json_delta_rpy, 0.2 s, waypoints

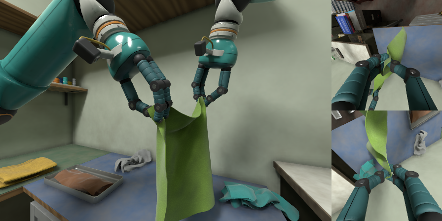R 529 81 1143, 21 27 -94, 34 88 33, 0, tips 0 -3 145, 12 5 147, -12 2 146. L 377 145 1112, 22 -45 -86, 18 89 -42, 0, tips 0 5 145, 12 -3 147, -12 -3 147. Base. Head 26 0. Camera 189 39 1117, 90 43 0, 43 -90 0

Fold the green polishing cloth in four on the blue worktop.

{"right": {"position": {"x": 7.6, "y": 9.6, "z": -13.0}, "rotation": {"roll": -3.1, "pitch": -4.7, "yaw": 17.2}, "thumb": {"thumb_x": 0.0, "thumb_y": 21.7, "thumb_z": -13.3}, "index": {"index_x": 0.0, "index_y": -19.0, "index_z": -10.3}, "middle": {"middle_x": 0.0, "middle_y": -16.1, "middle_z": -8.5}}, "left": {"position": {"x": -21.8, "y": -46.0, "z": 16.8}, "rotation": {"roll": 7.7, "pitch": 13.3, "yaw": 5.1}, "thumb": {"thumb_x": 0.0, "thumb_y": -21.8, "thumb_z": -12.7}, "index": {"index_x": 0.0, "index_y": 18.2, "index_z": -9.0}, "middle": {"middle_x": 0.0, "middle_y": 18.4, "middle_z": -9.4}}, "base": {"forward": 0.0, "left": 0.1, "turn_left": 0.0}, "head": {"pan": -0.2, "tilt": 0.2}}
